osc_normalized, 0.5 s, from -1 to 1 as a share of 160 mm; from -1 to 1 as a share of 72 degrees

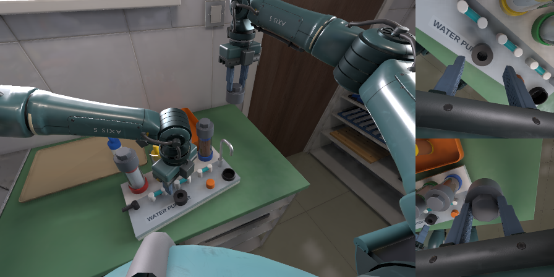R 602 -240 1100, 0 1 -100, 22 -97 -1, 36. L 402 -7 935, 10 7 -99, 66 -75 1, 56. Base. Camera 110 -20 1360, 71 -18 -68, -25 -97 0

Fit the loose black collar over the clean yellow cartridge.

[0.000, 0.000, 0.000, 0.000, 0.000, 0.000, 0.52, -0.006, 0.000, -0.200, -0.054, 0.058, 0.051, -0.02, 0.000, 0.000, 0.000]
